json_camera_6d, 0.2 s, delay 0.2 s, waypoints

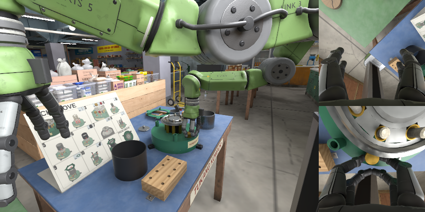R 154 135 751, 4 96 28, 57 -25 79, 27, tips 18 -20 145, 18 22 146, -18 5 140, -18 -5 140. L -190 71 232, 4 96 28, -15 -27 95, 126, tips 18 74 147, 18 -74 147, -18 -74 147, -18 74 147. Base. Camera 1186, -4 -96 -28
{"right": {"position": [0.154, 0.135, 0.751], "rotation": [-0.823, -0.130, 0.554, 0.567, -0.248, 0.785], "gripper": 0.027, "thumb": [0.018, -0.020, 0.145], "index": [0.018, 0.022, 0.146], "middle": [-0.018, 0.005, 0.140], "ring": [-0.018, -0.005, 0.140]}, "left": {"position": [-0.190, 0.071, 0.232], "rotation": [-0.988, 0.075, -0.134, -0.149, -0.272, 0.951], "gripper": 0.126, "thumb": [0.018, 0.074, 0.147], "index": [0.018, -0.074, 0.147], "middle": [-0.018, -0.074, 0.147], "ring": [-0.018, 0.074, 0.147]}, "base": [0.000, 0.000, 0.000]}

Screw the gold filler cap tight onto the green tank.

{"right": {"position": [0.150, 0.136, 0.748], "rotation": [-0.649, -0.185, 0.738, 0.759, -0.209, 0.616], "gripper": 0.012, "thumb": [0.019, 0.003, 0.136], "index": [0.018, -0.012, 0.130], "middle": [-0.018, -0.009, 0.133], "ring": [-0.018, 0.009, 0.133]}, "left": {"position": [-0.190, 0.072, 0.232], "rotation": [-0.988, 0.072, -0.135, -0.149, -0.271, 0.951], "gripper": 0.126, "thumb": [0.018, 0.074, 0.147], "index": [0.018, -0.074, 0.147], "middle": [-0.018, -0.074, 0.147], "ring": [-0.018, 0.074, 0.147]}, "base": [0.000, 0.000, 0.000]}
